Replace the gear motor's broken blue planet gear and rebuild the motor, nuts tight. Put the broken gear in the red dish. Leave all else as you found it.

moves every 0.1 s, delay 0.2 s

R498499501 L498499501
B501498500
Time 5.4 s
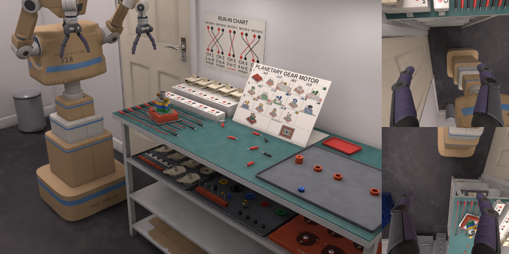C523 R349627781500600500574500567126t500426646i500574647e296567804 L429639842500600500426500433126t500575646i500426647e404572893

B505493501
B510485503
B516477504
B521470504
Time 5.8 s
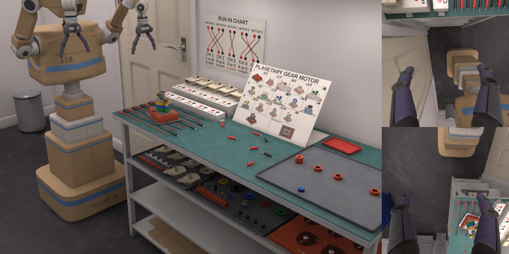C523 R348627779500600500574500567126t500426646i500574647e295567803 L429639840500600500426500433126t500575646i500426647e404572892

B525464505
R499499501 B529458507
L499498501 B534452508
B537447508
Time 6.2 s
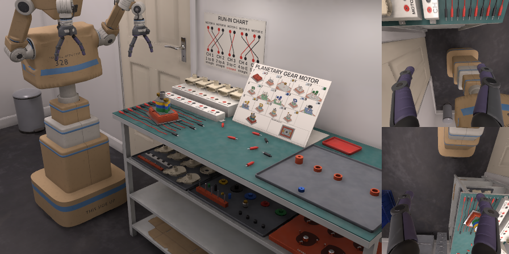C523 R346627764500600500573500568126t500426646i500574647e293567788 L426639826500600500427500432126t500575646i500426647e400572879

R498500499 B539444509
B540443509
B542440509
B542440509
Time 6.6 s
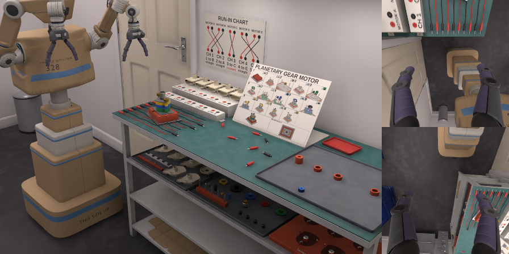C523 R343627738500600500571500570126t500426646i500574647e290567763 L421639802500600500428500430126t500575646i500426647e394572855

B541441509
B540442509
B538445509
B535449508
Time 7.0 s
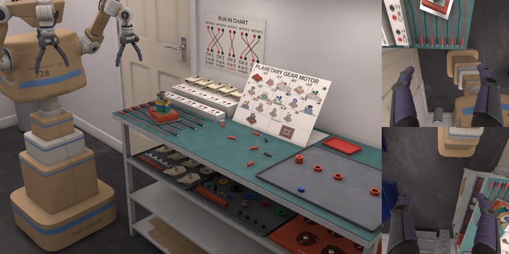C523 R340627709500600500570500572126t500426646i500574647e286567733 L416639776500600500430500428126t500575646i500426647e388572829

B532454507
B528459506
B524466506
B519472505
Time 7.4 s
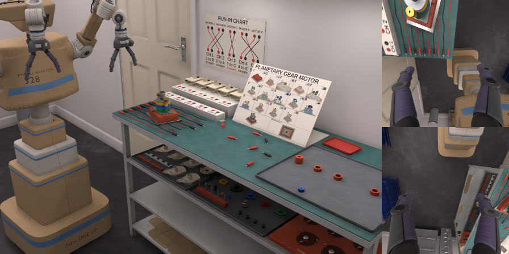C523 R338627685500600500568500573126t500426646i500574647e283567707 L413638753500600500432501427126t500575646i500426647e383571805

B514480503
B509488502
hold
B502498501
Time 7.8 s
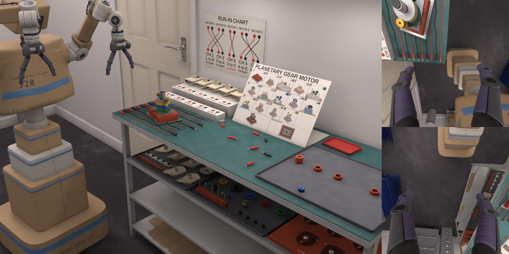C523 R337627674500600500567500574126t500426646i500574647e282567692 L411638743500600501433501426126t500575646i500426647e381571792

B503498501
B506496503
B510495505
B513494506
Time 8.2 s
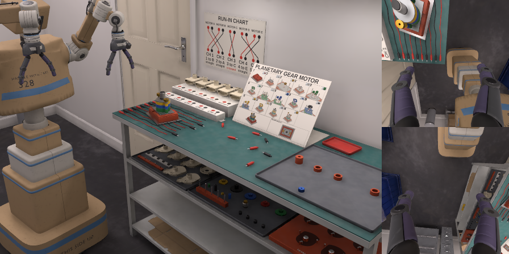C523 R338627672500600500567500574126t500426646i500574647e282567690 L411639741500600500433500426126t500575646i500426647e381571790

B515492507
B518490508
B521489510
B523488511
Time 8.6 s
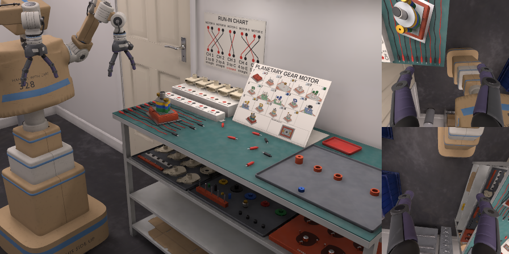C523 R342627667500600500565500576126t500426646i500574647e286567684 L414639737500600500435500424126t500575646i500426647e383572785

B526486512
B529485513
B532484514
B533483515
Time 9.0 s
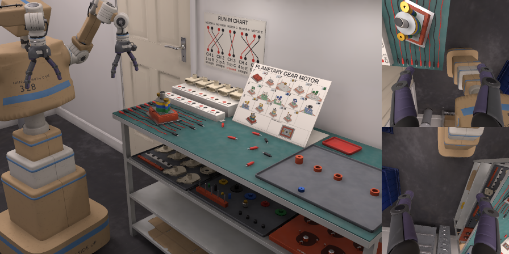C523 R348627659500600500563500578126t500426646i500574647e292567674 L418639732500600500437500423126t500575646i500426647e386572778

B536481516
B537480517
B540479518
B541479519
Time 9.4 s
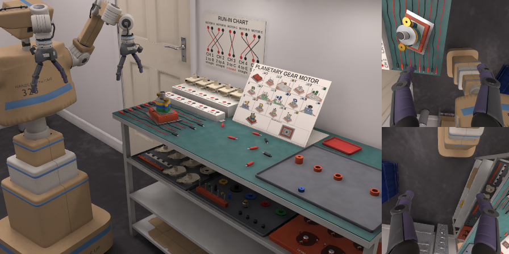C523 R359627646500600500559500581126t500426646i500574647e301567660 L426639722500600500441500420126t500575646i500426647e390572768

B543478520
B544477520
B546476521
B547476521
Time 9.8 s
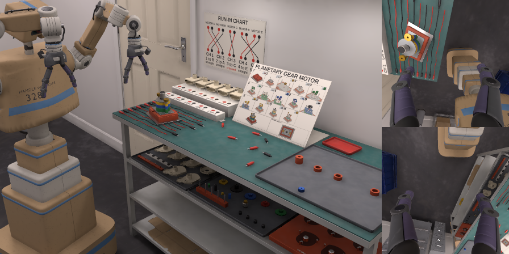C523 R373627631500600500555500584126t500426646i500574647e314567642 L435639711500600500445500416126t500575646i500426647e397572755

B548475522
B549474523
B549474523
B551474523
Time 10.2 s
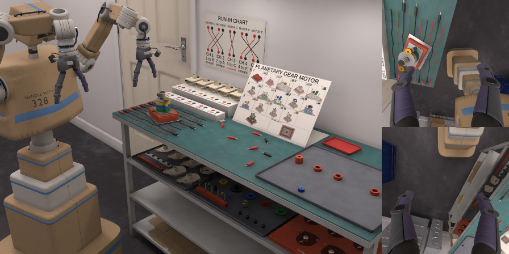C523 R389627616500600500549500587126t500426646i500574647e330567623 L447639699500600500451500413126t500575646i500426647e405572741

B551474523
B550474523
B552473524
B551474523
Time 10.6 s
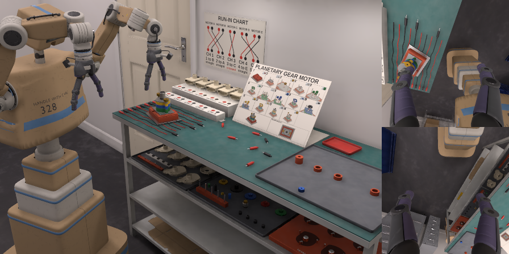C523 R408627601500600500543500590126t500426646i500574647e347567605 L459639688500600500457500410126t500575646i500426647e415572727

B551474523
B551474523
B549474522
B548475522
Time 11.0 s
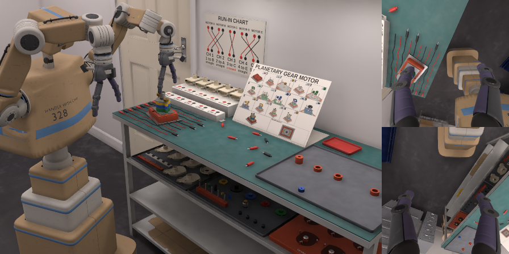C523 R427627587500600500537500593126t500426646i500574647e367567586 L473639677500600500463500407126t500575646i500426647e426572713

B549475522
B548475522
B545477521
B544477520
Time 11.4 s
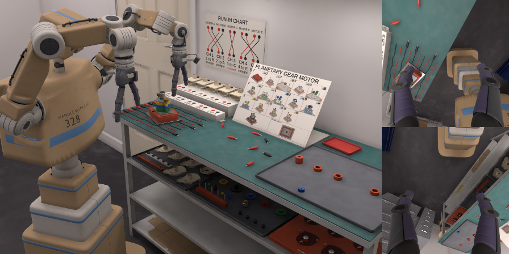C523 R447627574500600500531500595126t500426646i500574647e387567570 L487639667500600500469500405126t500575646i500426647e438571701

B543478520
B541479519
B540479518
B537480517
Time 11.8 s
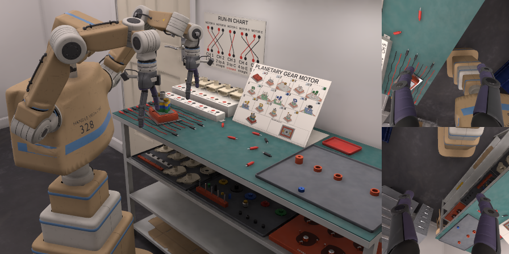C523 R465627565500600500525500597126t500426646i500574647e406567557 L499638660500600500475500403126t500575646i500426647e449572690

B535481516
B534482516
B532484514
B530485513
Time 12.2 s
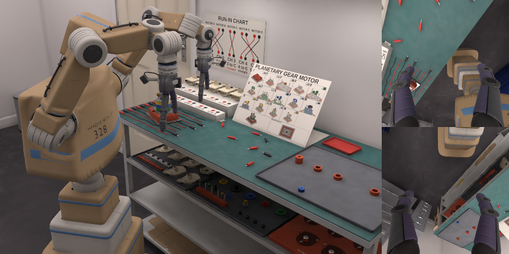C523 R479627558500600500521500598126t500426646i500574647e423567546 L509638655500600500479500402126t500575646i500426647e459571682

B526486512
B524487511
B521489510
B518491509
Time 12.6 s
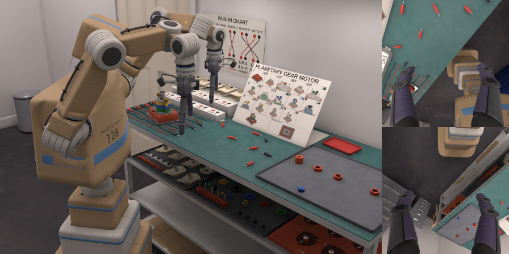C523 R494627552500600500516500599126t500426646i500574647e436567538 L519639650500600500483500401126t500575646i500426647e467572675

B516492507
B513493506
B510494505
B507495504
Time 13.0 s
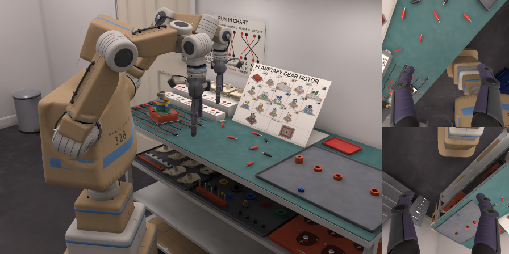C523 R502627549500600500514500599126t500426646i500574647e445567534 L525639648500600500486500401126t500575646i500426647e472571672

B505497502
hold
hold
hold
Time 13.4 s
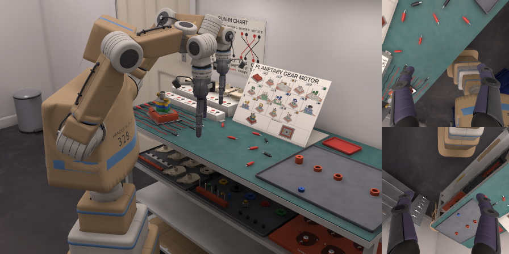C523 R505627548500600500513500599126t500426646i500574647e449567532 L527638647500600500487500401126t500575646i500426647e474571670

hold
hold
hold
R498497499 L498496500
R498493500e502496502 L498492500e501495497
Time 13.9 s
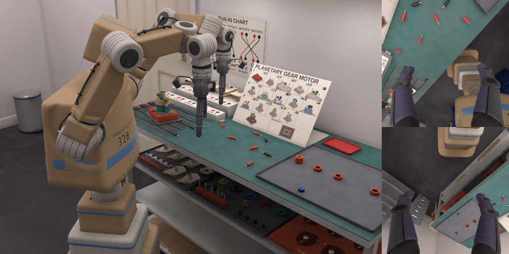C523 R505627548500600500513500599126t500426646i500574647e449567532 L527639647500600500487500401126t500575646i500426647e475572670

R498489500e502491502 L498488499e501490498
R498485500e503487502 L499486499e501486498
R498482499e502485503 L499482500e500483497
R499479499e502482503 L498478500e500481496
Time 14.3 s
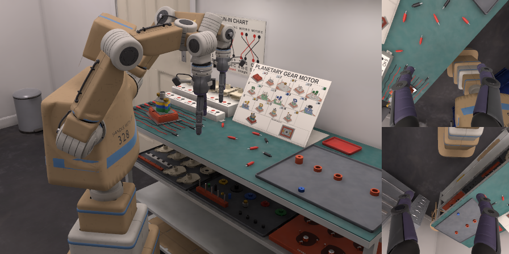C523 R505624548500600500513500599126t500426646i500574647e449565532 L527636647500600500487500401126t500575646i500426647e474569669

R499475499e501480506 L498475499e499478495
R498472499e499479508 L498472499e498477493
R498472500e499479508 L499471500e498477492
R498475500e501481506 L499474500e500479494
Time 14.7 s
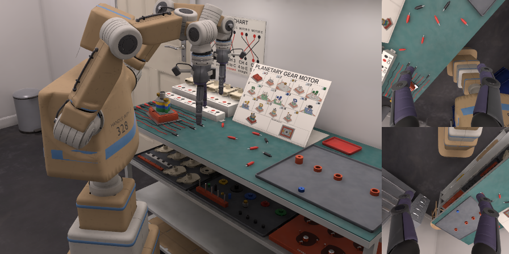C523 R505616548500600500513500599126t500426646i500574647e449557533 L527628647500600500487500401126t500575646i500426647e473561668

R499478499e502481503 L499477499e501480496
R499478499e502480501 L499478499e501480497
R498478499e502480501 L498478499e501480498
R498477500e502480502 L498477500e500479498
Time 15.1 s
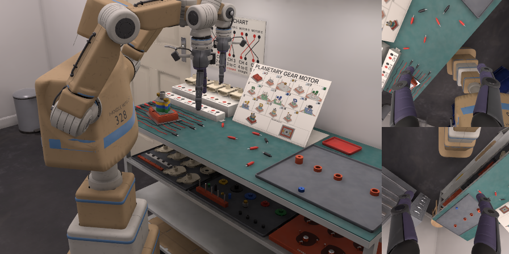C523 R505605548500600500513500599126t500426646i500574647e448548536 L527616647500600500487500401126t500575646i500426647e472551666

R498476500e501480503 L498476500e500478497
R498476499e501480503 L498476499e500479496
R499478499e502480501 L499477499e501480497
R499477499e502479502 L499476499e501479497
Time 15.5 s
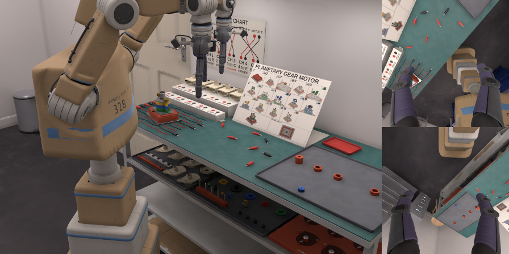C523 R504597548500600500513500599126t500426646i500574647e448539536 L527609647500600500487500401126t500575646i500426647e471541666

R498478499e502480501 L498478500e501480498
R498477499e502480503 L498477500e501479497
R498478499e502481501 L498478500e501480498
R498478500e502480501 L498478499e502480498
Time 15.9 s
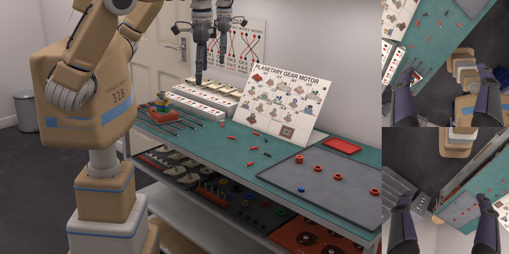C523 R505586548500600500513500599126t500426646i500574647e447529536 L527598647500600500487500401126t500575646i500426647e471532666

R498478500e502480502 L498477499e502480497
R499479499e503481501 L499478499e502480497
R499477499e502480501 L499477499e502480497
R498477499e502480502 L498477500e502480497
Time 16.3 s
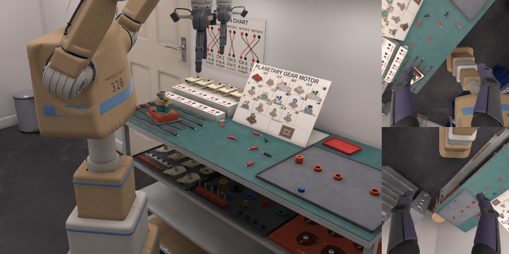C523 R505577548500600500513500599126t500426646i500574647e447521537 L527589647500600500487500401126t500575646i500426647e471523665

R498478499e502480501 L498477500e502480498
R498477500e502480502 L498476499e502480497
R498477500e502480502 L498477499e503480496
R498478499e502480501 L498478499e502480497
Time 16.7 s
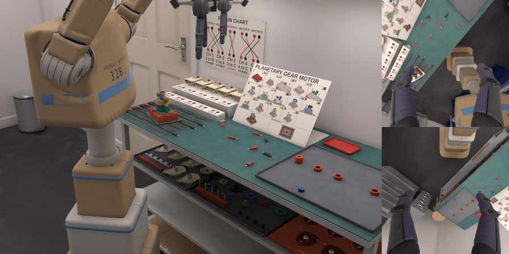C523 R505568548500600500513500599126t500426646i500574647e447511537 L527580647500600500487500401126t500575646i500426647e471514665

R498479499e502480500 L498478500e502480497
R498478499e502481501 L498478500e502481497
R498478499e502481502 L498478499e502481497
R498480499e503481501 L498479499e502481497
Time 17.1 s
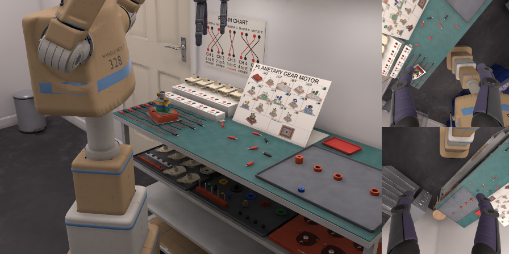C523 R505559548500600500513500599126t500426646i500574647e447502537 L527571647500600500487500401126t500575646i500426647e471505665

R498480499e503481500 L498479499e503481497
R498478499e502480501 L499478499e503480498
R498480500e503480499 L499480500e503480499
R498483500e505480495 L498483500e504481502
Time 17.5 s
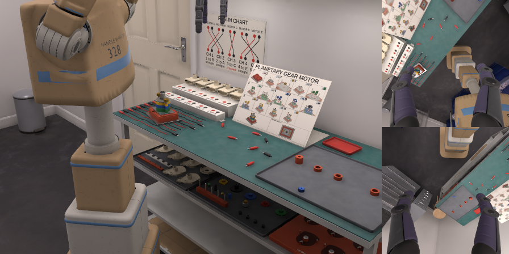C523 R505551548500600500513500599126t500426646i500574647e447494537 L527562647500600500487500401126t500575646i500426647e471496665

R498487499e504485496 L498487499e504486501
R498491499e503492499 L498491499e503492499
hold
L498497500
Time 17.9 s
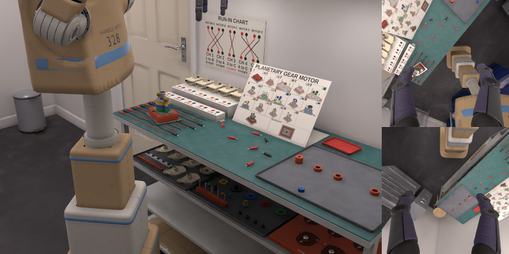C523 R505543548500600500513500599126t500426646i500574647e448485535 L527555647500600500487500401126t500575646i500426647e471488666

hold
hold
hold
hold
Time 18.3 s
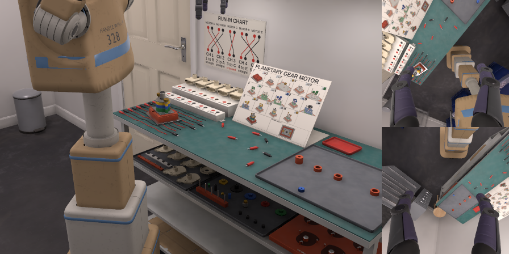C523 R505543548500600500513500599126t500426646i500574647e448484535 L527555647500600500487500401126t500575646i500426647e471487667

L498500498
L498504497500500501500
L498510496499500502500
R498499499 L499515494498500503500
L499521492498501504500
L498526491497501504500
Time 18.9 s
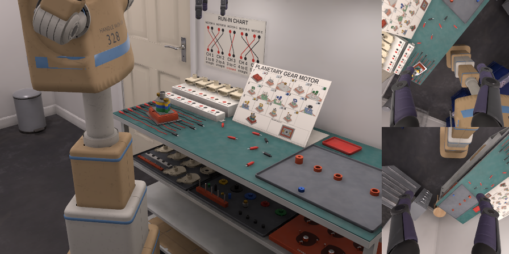C523 R505543548500600500513500599126t500426646i500574647e448484535 L527557646499600500486500401126t500575646i500426647e473488667

L497530489496500505500
L495534487495499506500e523524508
L494538485495499507500e524528509
L492541484494498507500e525531511
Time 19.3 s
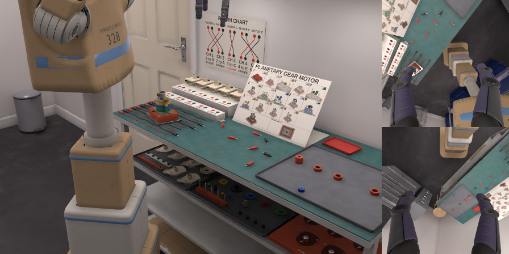C523 R505543548500600500513500599126t500426646i500574647e448484535 L527568642492600496486495401126t500575646i500426647e479493669

L490541482493497507500e523534513
L488543481492496507500e522538515
L487543480491494507500e519541517
L485543480490492507500e517545519
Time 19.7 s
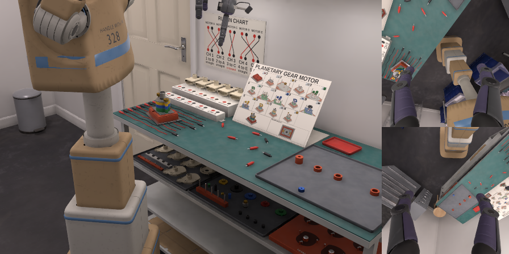C523 R505543548500600500513500599126t500426646i500574647e448484535 L524585635481597488490486402126t500575646i500426647e489506674

L484543480489489508500e514550522
L484541481489487508500e510551523
L485540483489484508500e505555523
L487537486490481508500e500555525
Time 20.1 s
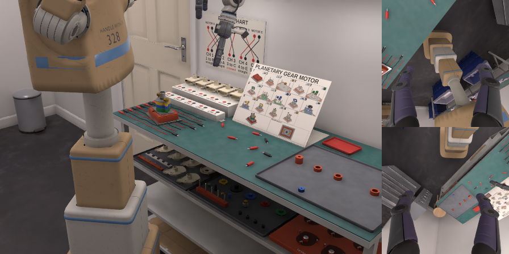C523 R505543548500600500513500599126t500426646i500574647e448484535 L519604627473592473503472404126t500575646i500426647e496524682

L489535491491478508500e494555527
Re502501501 L492533496492475508500e487553528
L495530502493474507500e480550529
L499524505493473504500e476546529
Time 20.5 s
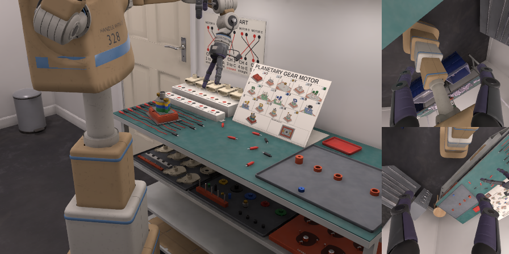C523 R505542548500600500513500599126t500426646i500574647e448485535 L514618621471585455527462411126t500575646i500426647e496546693

L507507503491476497500e472539529
L518476495488485486500e474526524
L526441483485496473500e482513516
L527412475484504460500e488507511
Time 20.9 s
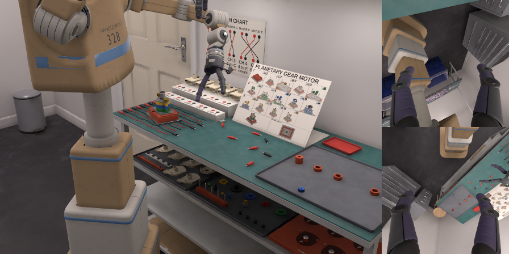C523 R505543548500600500513500599126t500426646i500574647e448484535 L514630621485577438560458432126t500575646i500426647e486565705

L522397473486507452500e493504506
L515405477490500452500e495511500
L510440485493488466500e494524493
L506481494493478484500e491535487
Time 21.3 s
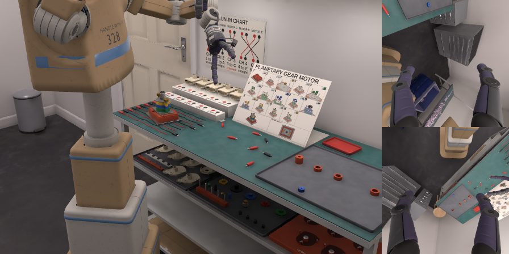C523 R505543548500600500513500599126t500426646i500574647e448484535 L526598613522558421528419448126t500574646i500426647e480569711

L506506500491471498500e488541483
L506517505488467507500e487544479
L508517510482463512500e484543475
L511513516475459516500e483542470
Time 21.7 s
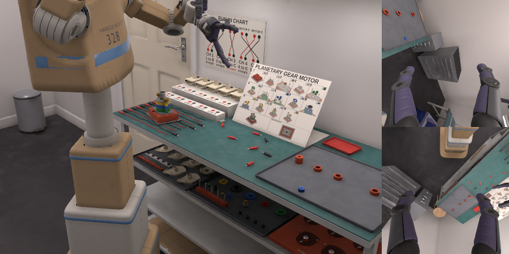C523 R505543548500600500513500599126t500426646i500574647e448484535 L531584610558539429515409462126t500574646i500426647e477581707

L516508525467454520500e483539465
L520507534458448523500e484536459
L520514544450441527500e484534452
L513528551446436530500e484529449
